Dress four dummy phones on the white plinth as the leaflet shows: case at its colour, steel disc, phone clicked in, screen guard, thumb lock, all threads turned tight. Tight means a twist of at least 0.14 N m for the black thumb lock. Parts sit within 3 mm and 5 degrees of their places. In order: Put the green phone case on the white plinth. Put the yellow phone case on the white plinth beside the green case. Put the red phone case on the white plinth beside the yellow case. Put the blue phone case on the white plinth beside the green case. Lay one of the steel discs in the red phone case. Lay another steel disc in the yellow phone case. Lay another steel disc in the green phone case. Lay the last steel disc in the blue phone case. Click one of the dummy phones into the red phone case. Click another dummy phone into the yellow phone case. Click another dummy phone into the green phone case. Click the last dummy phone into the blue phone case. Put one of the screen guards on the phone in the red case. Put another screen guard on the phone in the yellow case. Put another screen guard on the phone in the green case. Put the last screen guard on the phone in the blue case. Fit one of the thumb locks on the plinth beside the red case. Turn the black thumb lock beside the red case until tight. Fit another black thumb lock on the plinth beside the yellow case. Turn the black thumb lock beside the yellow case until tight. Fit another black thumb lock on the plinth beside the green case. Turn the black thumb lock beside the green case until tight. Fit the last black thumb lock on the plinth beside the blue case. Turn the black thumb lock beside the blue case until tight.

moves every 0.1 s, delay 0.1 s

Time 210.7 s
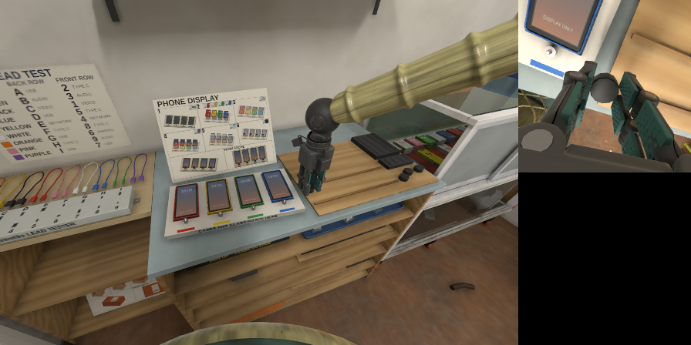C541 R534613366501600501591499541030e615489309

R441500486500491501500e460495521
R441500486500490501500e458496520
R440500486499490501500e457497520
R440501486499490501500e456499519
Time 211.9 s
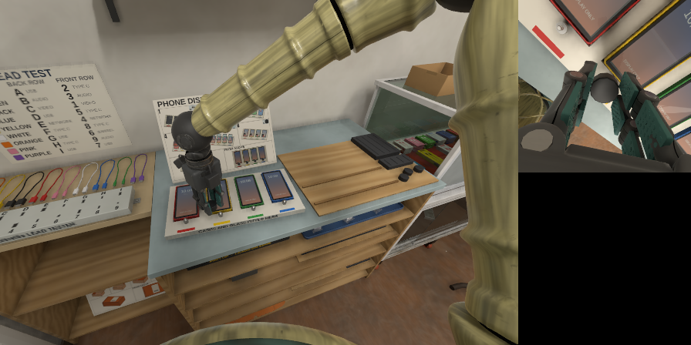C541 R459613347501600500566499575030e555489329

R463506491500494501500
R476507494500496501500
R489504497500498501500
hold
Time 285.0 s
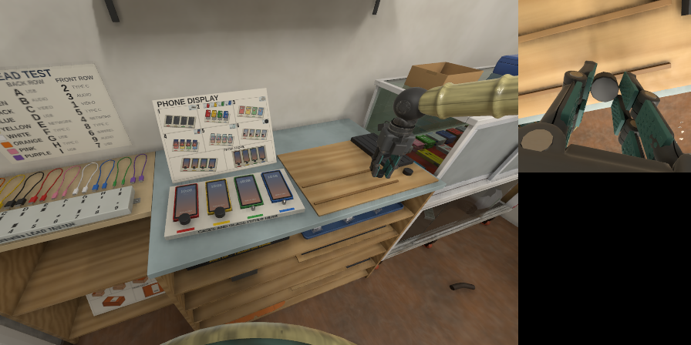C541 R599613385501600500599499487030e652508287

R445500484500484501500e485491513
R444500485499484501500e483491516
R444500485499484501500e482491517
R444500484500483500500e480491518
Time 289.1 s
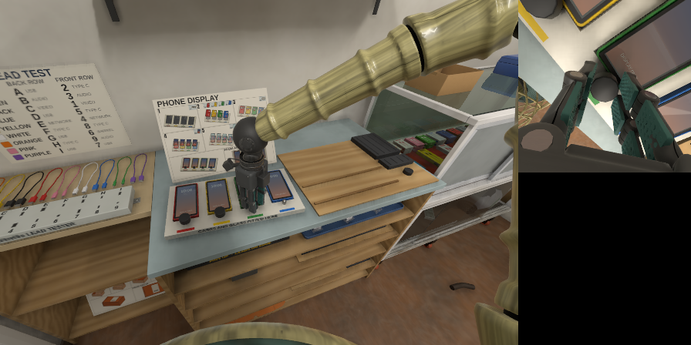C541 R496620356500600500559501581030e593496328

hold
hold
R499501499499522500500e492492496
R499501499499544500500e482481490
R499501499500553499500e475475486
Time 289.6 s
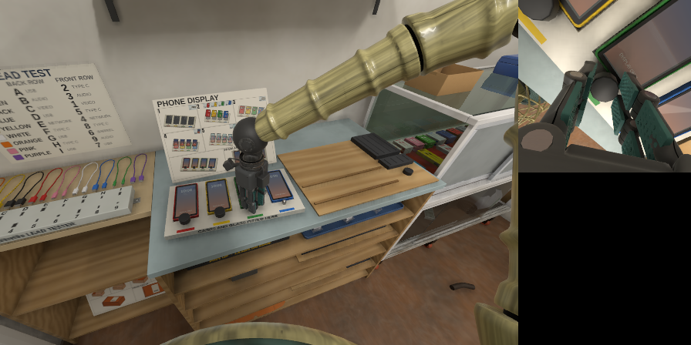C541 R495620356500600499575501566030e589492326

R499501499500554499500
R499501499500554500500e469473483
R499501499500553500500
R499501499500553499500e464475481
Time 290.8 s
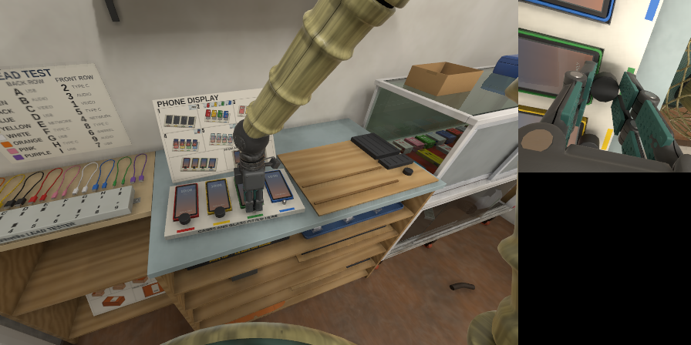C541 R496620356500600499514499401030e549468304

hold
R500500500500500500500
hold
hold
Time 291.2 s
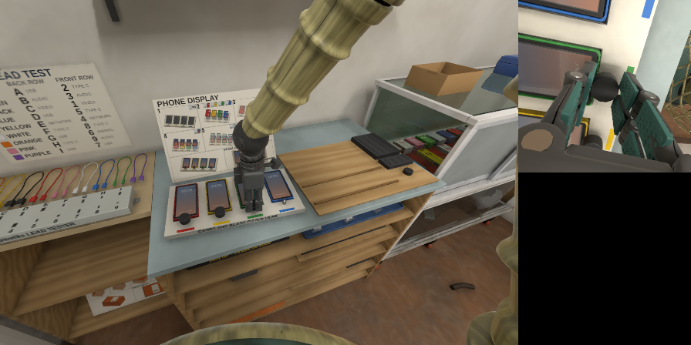C541 R496620356500600499513499401030e549468304

hold
R500500500500500500511
hold
hold
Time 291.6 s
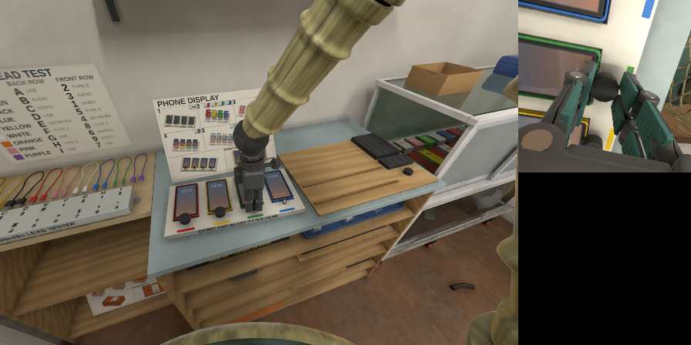C541 R496620356500600499513499401037e549468304

hold
R499500499500491500500
R498500499500470500500e523508513
R499500499499453500500
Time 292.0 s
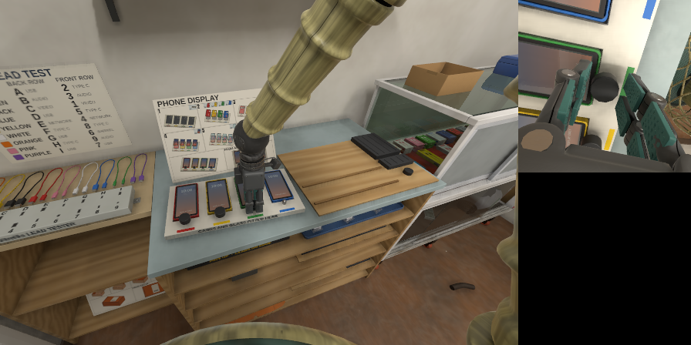C541 R496620356500600499524499403041e554469306

R500500500499446500500e542518523
R500500500500445501500
R500500500500445501500e542523523
R500500500500446500500e539526523
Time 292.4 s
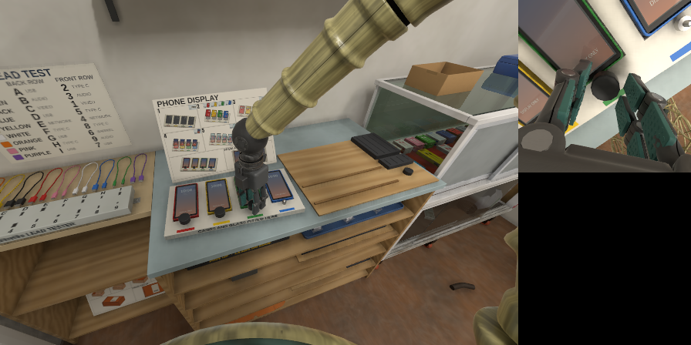C541 R495620356500600499587500450041e572477316

R500501500500446500500
R500501500500445500500e533528519
R500500500500445500500
R500500500500446500500e529529518
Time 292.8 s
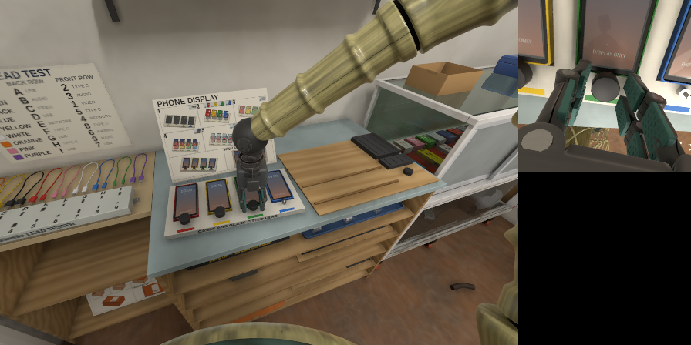C541 R496620356500600499596500530041e586489324

R500500500500446501500
R500501500499445501500e524528515
R500500500500445500500e520527514
R499500500500445500500
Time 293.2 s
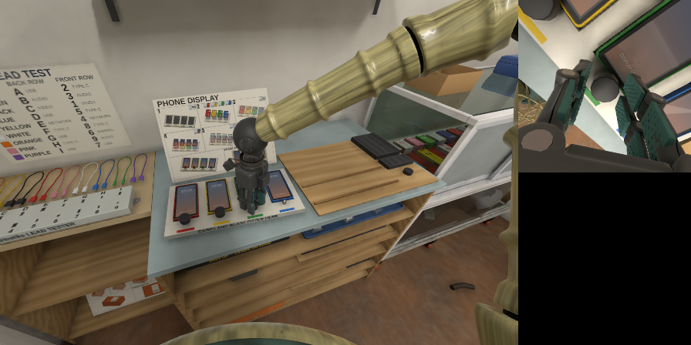C541 R496620356500600499544501590041e597501331

R499500499500445500500e516525511
R500501499500445500500
R500501500500446500500e514524509
R499500500500446500500
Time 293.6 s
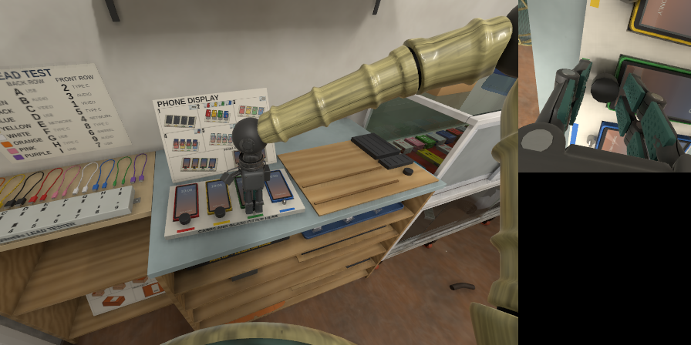C541 R495620356500600499464501593041e603511335

R500500500499447501500e512522508
R500500500499447501500e511522508
R500501500500447500500e509521507
R499500500500448500500
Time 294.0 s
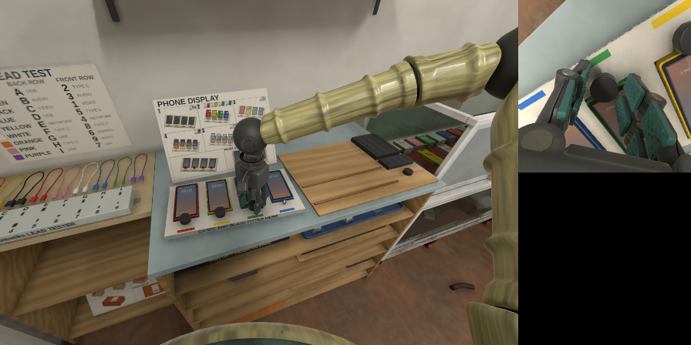C541 R495620356500600499408500539041e607521338

R499499499500448500500e507517505
R500500499500448500500
R500501500500447501500e507518505
R500500500500447501500
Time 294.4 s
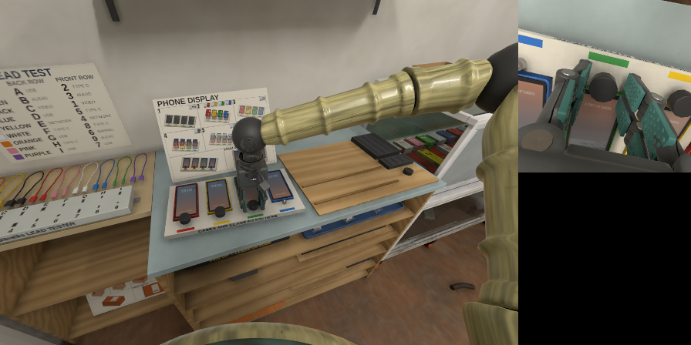C541 R495620356500600499407500463041e610527340

R500499500500448500500e506516504
R500500500500449500500
R499500500500465500500
R499500500500486500500
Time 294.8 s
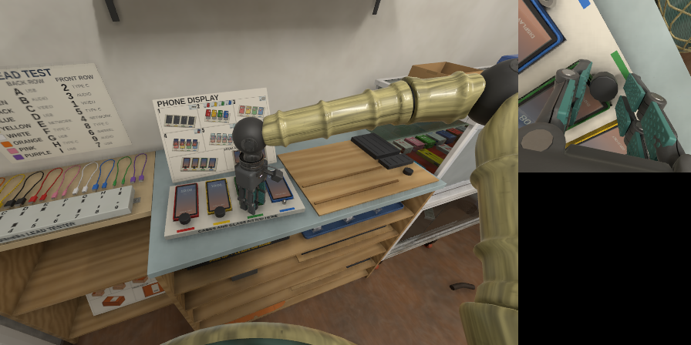C541 R495620356500600499457499410041e612532341

Re502503501
R500500499500500500500
hold
R500500500500500500485
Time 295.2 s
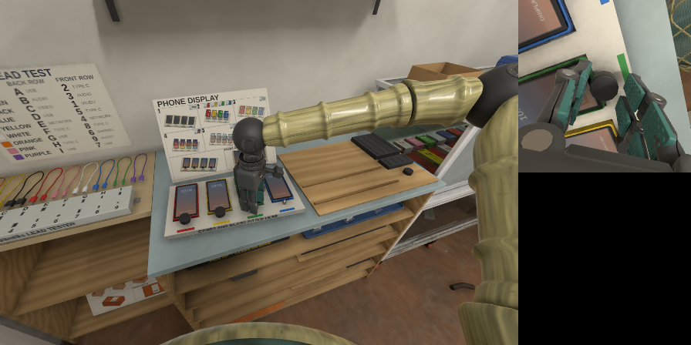C541 R495620356500600499463499407041e612534342

hold
hold
hold
hold
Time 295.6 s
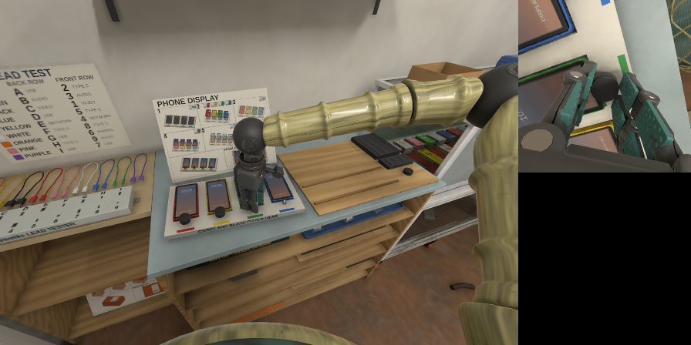C541 R495620356500600499462499407030e612533342

hold
R499500499500522500500
R499500499500544500500e496488497
R499500499500552499500
R499500499500552500500e495487497
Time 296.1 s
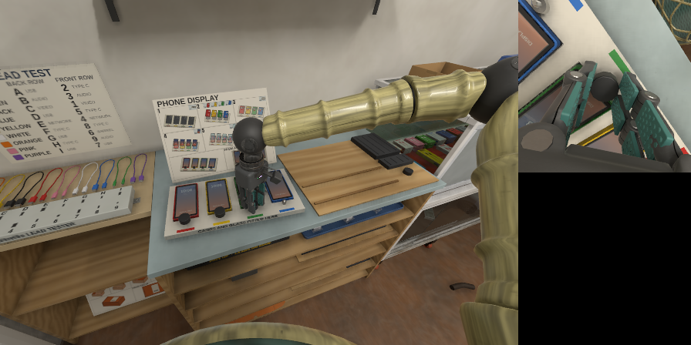C541 R495620356500600499422499438030e610529340

R499500499500552500500
R499500499500552500500e494485496
R499500499500552500500
R499500499500553500500e493482494
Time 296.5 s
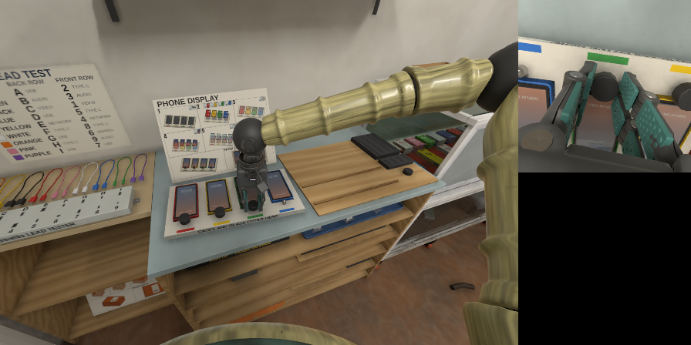C541 R495620356500600499401500510030e608522339

R499500499500553499500e492483495
R499500499500553500500
R499500499500553500500e490480493
R499500499500554499500
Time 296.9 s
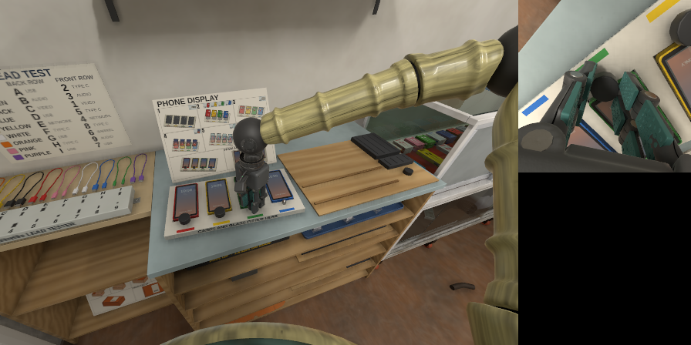C541 R496620356500600499438500578030e605514336

R499500499500554499500e487479493
R499500499500555500500
R499500499500555500500e485477491
R499500499500555500500
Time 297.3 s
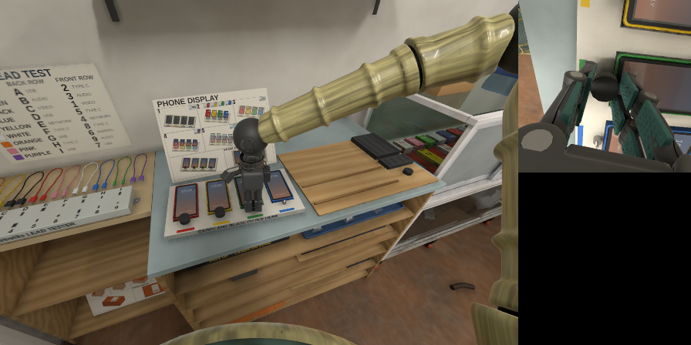C541 R495620356500600499515501599030e599504332

R499500499500555500500e481476489
R499500499500555499500
R499500499499555499500e476474487
R498500499499555500500
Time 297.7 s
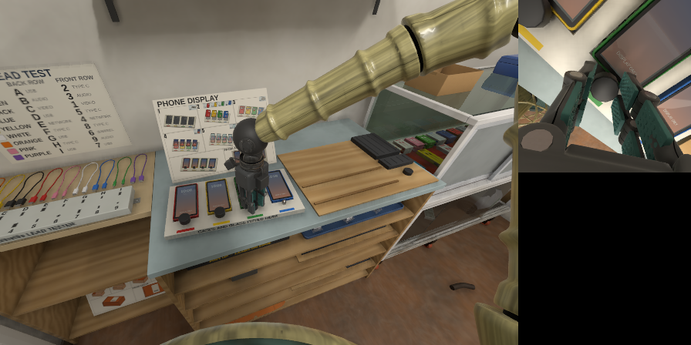C541 R496620356500600499583501556030e590493327

R499500499500554500500e473474484
R499500499500554499500
R499500499500555499500e467474481
R498500499500556499500
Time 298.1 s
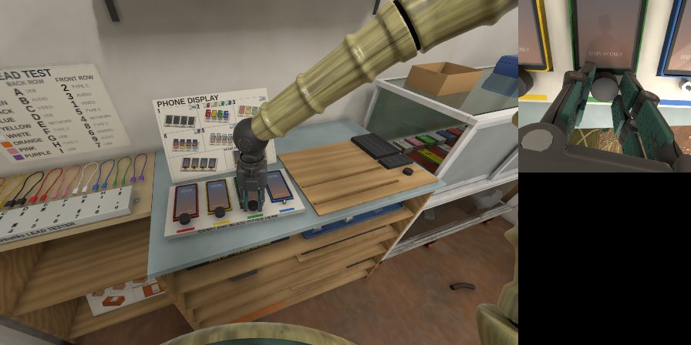C541 R496620356500600499598500478030e577482319

R498500499500555499500e461475479
R498499499500554499500
R498499499500554499500e457479477
R498499499500555499500
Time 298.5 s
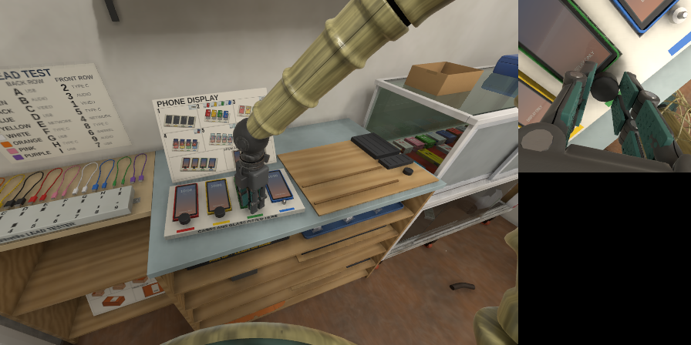C541 R496620356499600499550499414030e561472310

R498499499500543499500e465487482
R498499499500521499500
hold
hold
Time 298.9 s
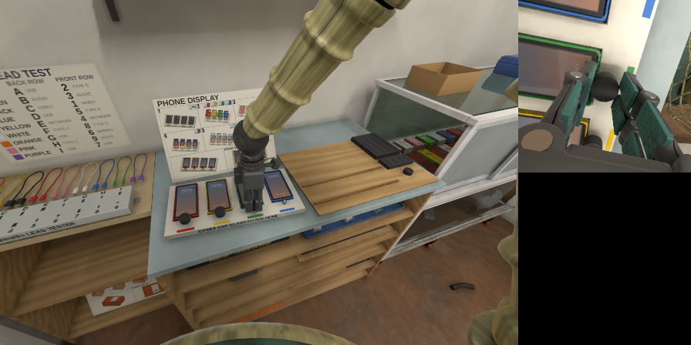C541 R496620356500600499513499401030e551468305

R500500500500500500500
hold
hold
hold
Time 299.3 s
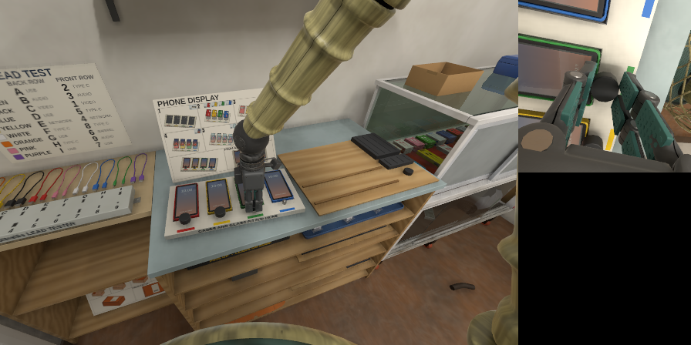C541 R496620356500600499513499401030e551468305

R499500500500500500510
hold
hold
hold
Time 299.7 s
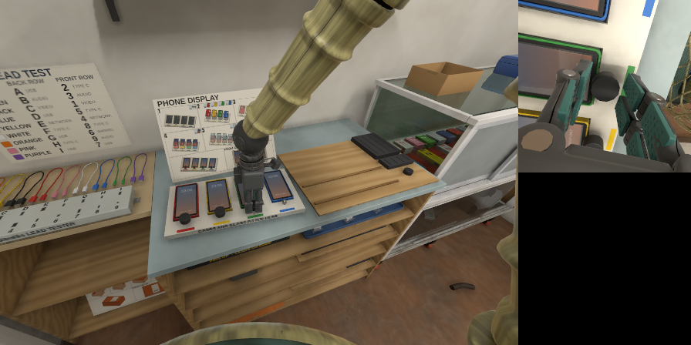C541 R496621356500600499513499401040e551468305

R500500499500498500500
R500499499500481500500
R499499499500459500500e533512516
R500500500500447501500
R501501501500445501500e543521524
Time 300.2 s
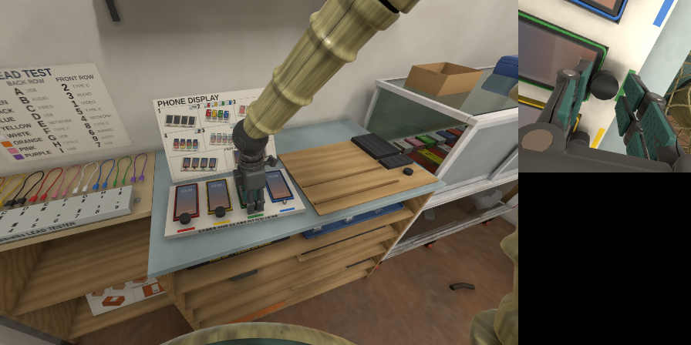C541 R495620356500600499551499414040e563473311

R500500500500446500500
R499499500500446500500e538525522
R500500500500445500500
R501501500500445500500e536529521
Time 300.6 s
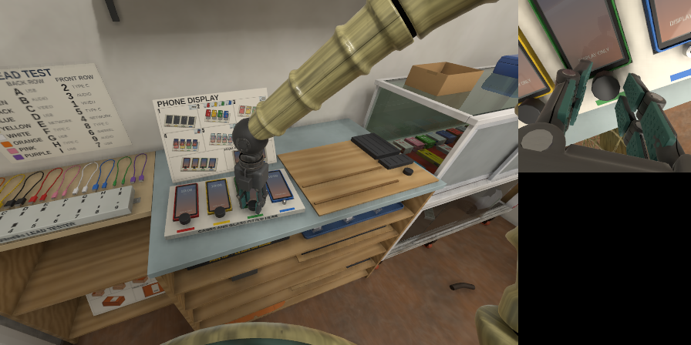C541 R496620356500600499598500478040e579483320

R500500500500446500500
R499500500500446500500e529529518
R499500500499445500500
R500501500499445500500e524529515
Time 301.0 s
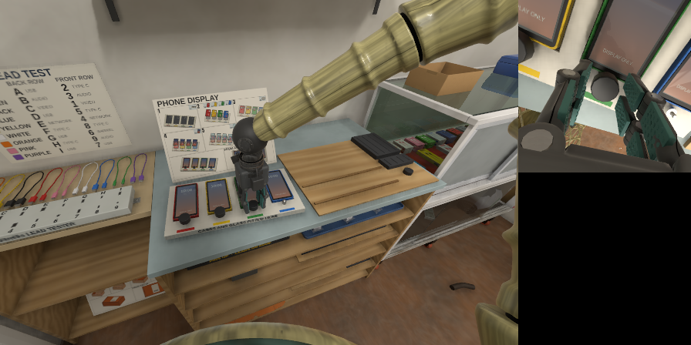C541 R495620356500600499582500557040e592495328

R500501500500446501500
R500500499500445501500e520526512
R500499499500445500500
R500501500500446500500e514525511
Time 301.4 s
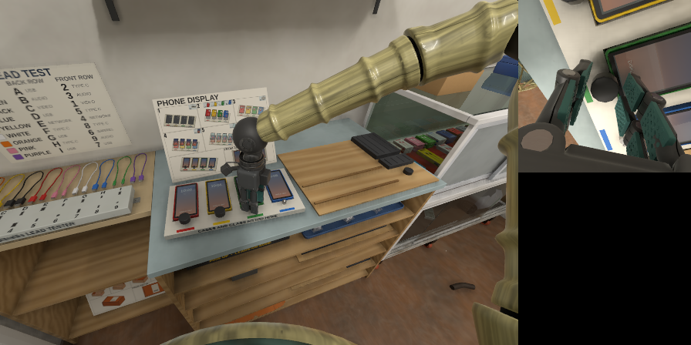C541 R495620356500600499514501599040e600506333

R499501500500446500500
R500500500500445500500e512524509
R500499500500445500500
R500500500499447501500e510521507
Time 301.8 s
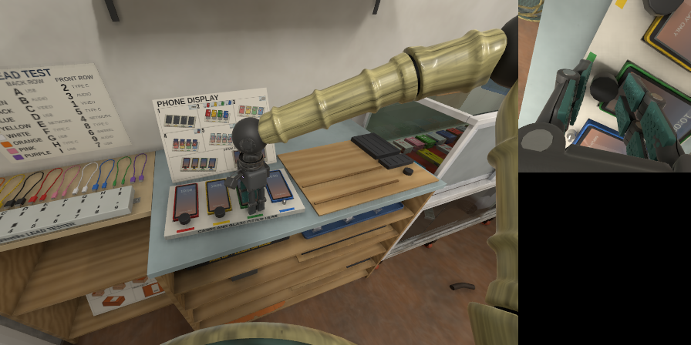C541 R496620356500600499437501578040e605516337

R499501499499448500500e510520507
R500501499500448500500
R500500500500448501500e507518505
R499499500500448501500e508518505
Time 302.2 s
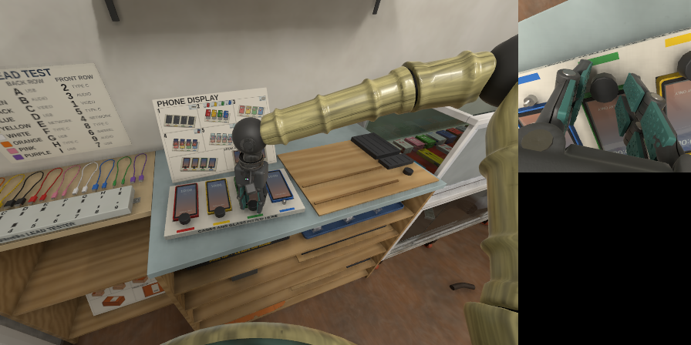C541 R496620356500600499401500510040e609524339

R499500500500448500500e506519506
R500501500500448500500
R500500500500448500500e505515504
R500499500500448500500
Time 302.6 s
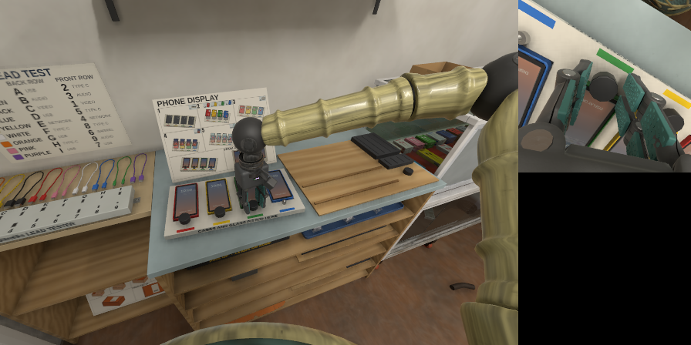C541 R496620356500600499422499438040e611531341

R500500500500455500500e503512503
R499500500500476500500
hold
hold
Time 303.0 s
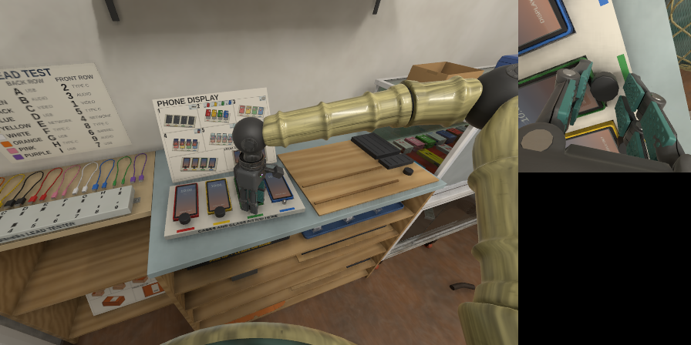C541 R495620356500600499462499407040e612534342

R500500499500500500485
hold
hold
hold
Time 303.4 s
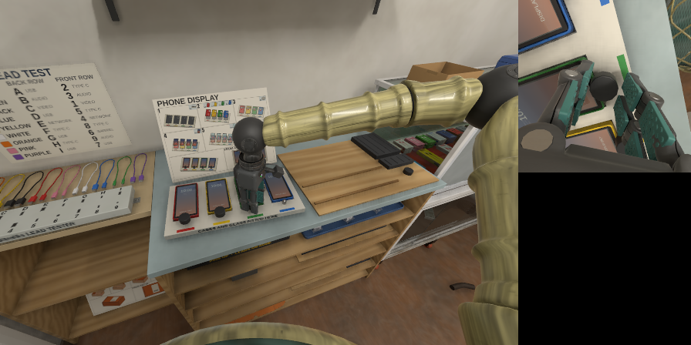C541 R495620356500600499463499407030e612534342

hold
hold
R499500500499522500500
R499500500499544500500e496490498
R499500499500552500500
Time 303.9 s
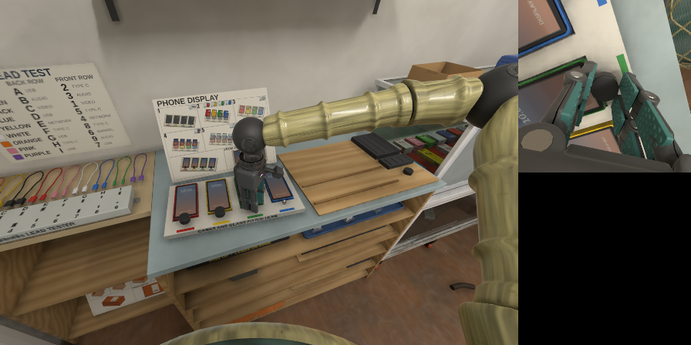C541 R495620356500600499443499418030e611531341

R499500499500552500500e496487496
R499500499500552500500
R499500499500552500500e495485496
R499500499500552499500e495484496
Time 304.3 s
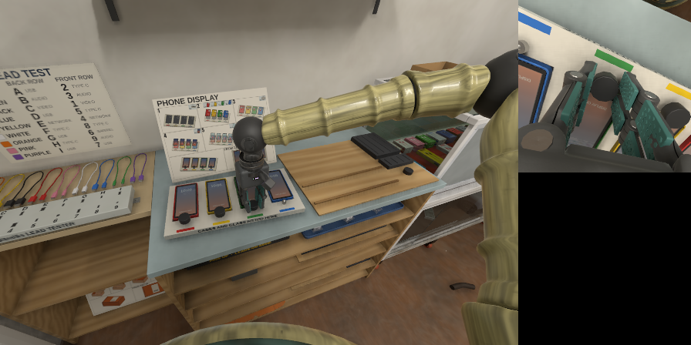C541 R495620356499600499402499482030e609525339

R499500500500552499500e493484496
R499500499500552499500
R499500499500553499500e491481494
R499500499500552499500
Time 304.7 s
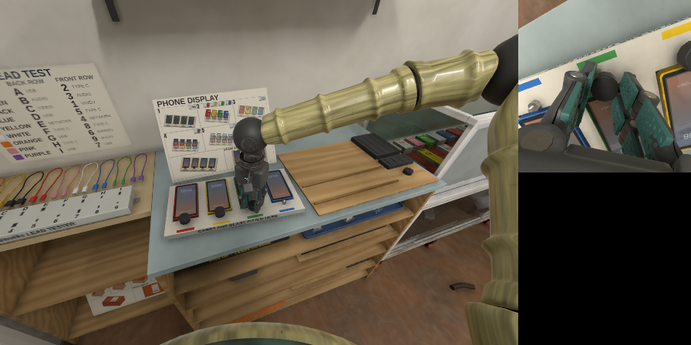C541 R495620356500600499417500556030e606517337

R499500499500553500500e490480493
R499500499500553499500
R499500500499554499500e487479493
R499500499500555500500e487480492
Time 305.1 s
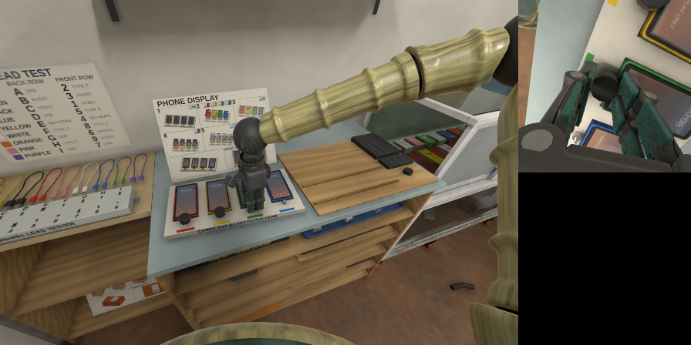C541 R495620356500600499482501598030e601508334

R499500499500555500500
R499500499499555500500e482475489
R499500499500555499500e480476489
R499500499500554499500
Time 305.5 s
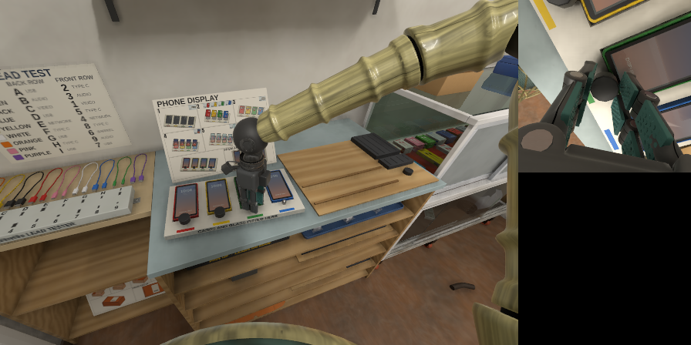C541 R496620356500600499560501580030e594498329

R499500499500555500500e476474486
R499500499500555500500
R499500499499555500500e470473483
R499500499500555499500e467473482
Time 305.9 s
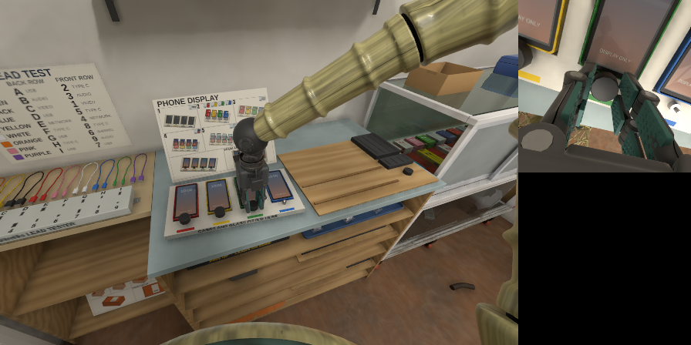C541 R495620356499600499599501511030e583486322

R499500499500555499500
R499500499500555500500e462475480
R498500499500555499500
R498500499500554499500e458479478
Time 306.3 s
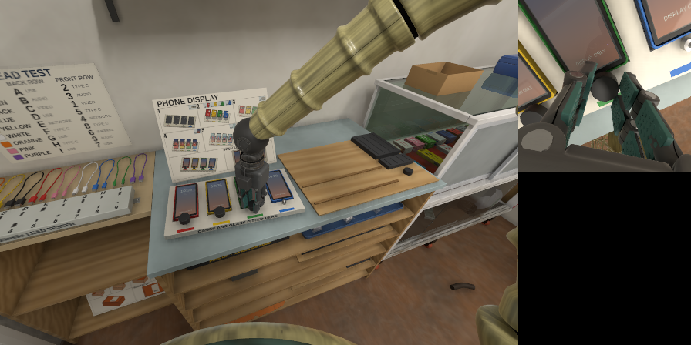C541 R496620356499600499575500434030e567475313

R498500499500555499500
R498500499500544499500
R498500499500523499500
hold
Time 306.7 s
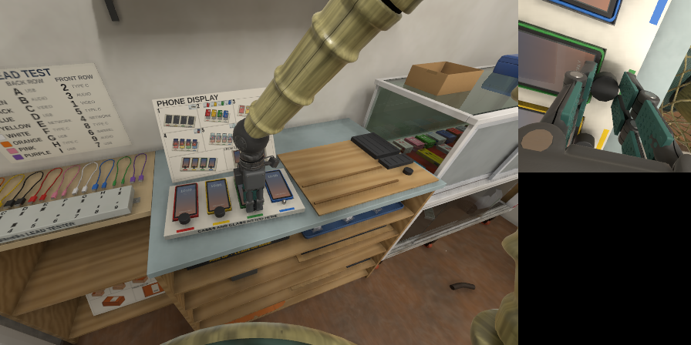C541 R496620356500600499516499401030e553469306

hold
R500500500500500500500
hold
hold
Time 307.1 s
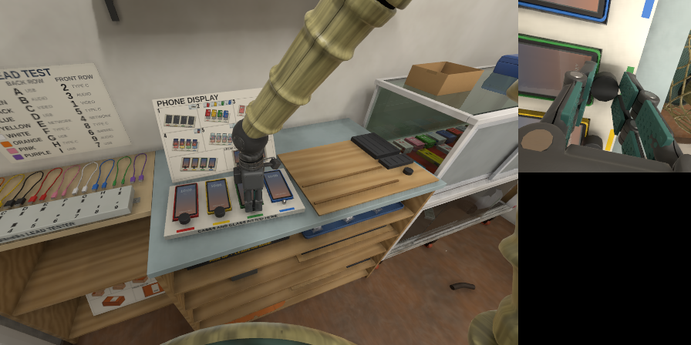C541 R496620356500600500513499401030e552468305

hold
R500500500500500500511
hold
hold
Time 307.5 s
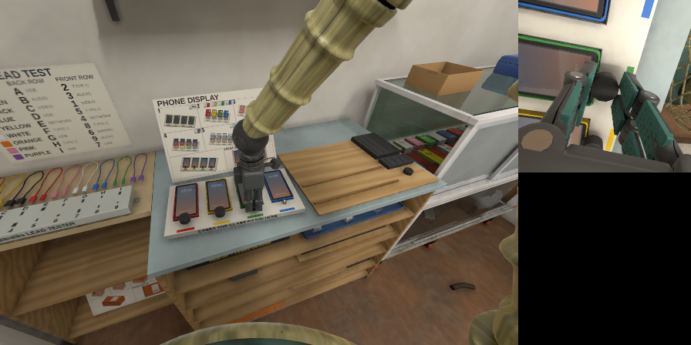C541 R496620356500600499512499401038e552468305

hold
R499500500500499500500
R499500499500482501500
R499500499499461501500e533513517
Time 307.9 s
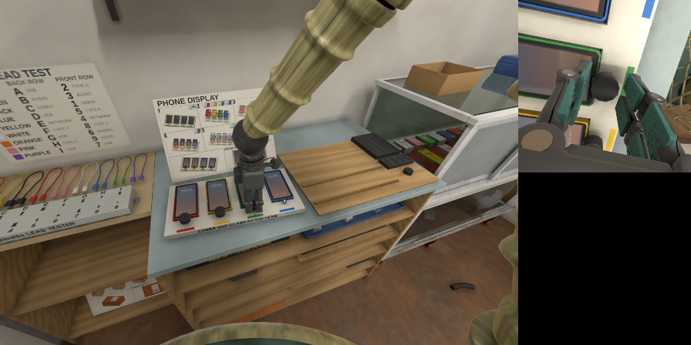C541 R496620356500600499523499403041e555469307

R500500500499449500500e542519523
R500500500500445500500
R499500500500445501500e541523523
R500500500500445500500e540526523
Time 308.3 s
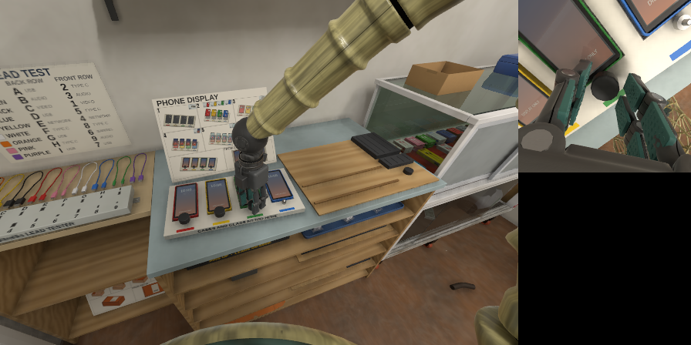C541 R495620356500600499585500448041e572478316

R501500501500445500500
R500501500500446500500e534528520
R499500499500446500500
R500500499500445501500e528529517
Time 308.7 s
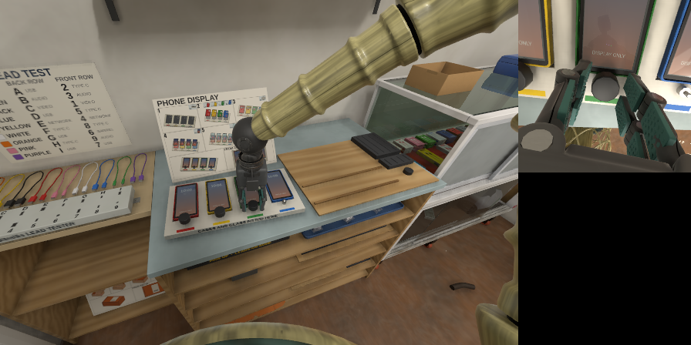C541 R495620356500600499596500527041e587490325

R500500500500445501500
R500501500500445500500e523529515
R499500500500446500500
R499500500499445500500e518527513
